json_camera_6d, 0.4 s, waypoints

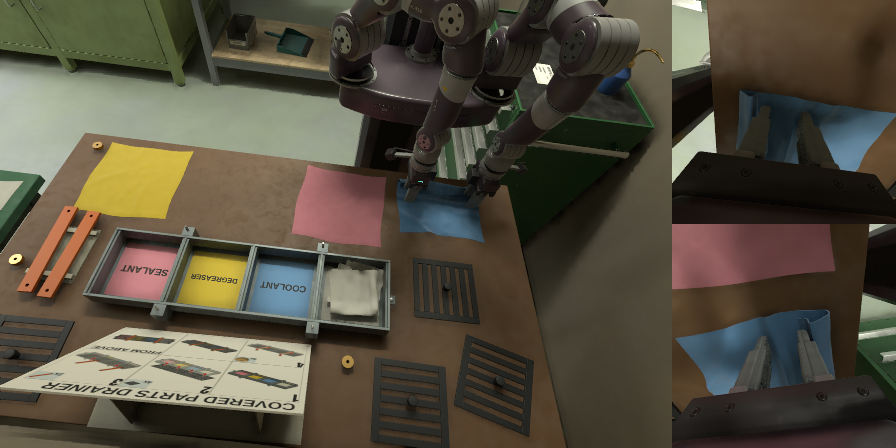R 221 -96 1016, -8 53 84, 8 -84 53, 34. L 407 -78 1021, -8 52 85, -8 84 -53, 35. Base. Camera 812, 8 -53 -85
{"right": {"position": [0.221, -0.096, 1.016], "rotation": [-0.994, -0.112, -0.019, 0.084, -0.841, 0.534], "gripper": 0.034}, "left": {"position": [0.407, -0.078, 1.021], "rotation": [0.993, 0.116, 0.026, -0.084, 0.844, -0.529], "gripper": 0.035}, "base": [0.000, 0.000, 0.000]}

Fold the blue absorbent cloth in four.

{"right": {"position": [0.221, -0.091, 1.023], "rotation": [-0.994, -0.110, -0.017, 0.084, -0.841, 0.534], "gripper": 0.034}, "left": {"position": [0.406, -0.073, 1.029], "rotation": [0.993, 0.115, 0.026, -0.084, 0.844, -0.530], "gripper": 0.035}, "base": [0.000, 0.000, 0.000]}
